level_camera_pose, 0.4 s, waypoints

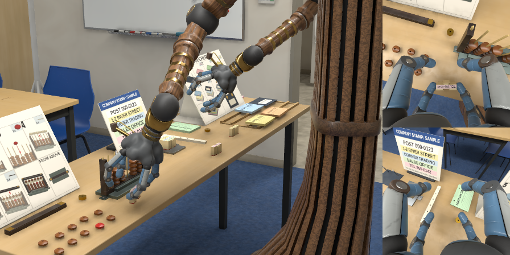R 25 610 2418, -77 63 10, 53 56 64, 105, tips 0 -62 178, 63 0 178, 0 63 179, -62 0 179. L -206 697 1706, -45 88 13, -40 -33 85, 80, tips 0 50 178, 49 0 178, 1 -50 179, -51 1 178. Base. Camera 772, 0 29 96, 100 1 0
R506652854423563510553556564105t500500500i500500500m500500500r500500500 L448674676455588513460467585080t500500500i500500500m500500500r500500500 B500500500

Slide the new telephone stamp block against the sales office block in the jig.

R506652854423563510553556564106r499500500 L448670676455588513460467585079m499501499r501499499
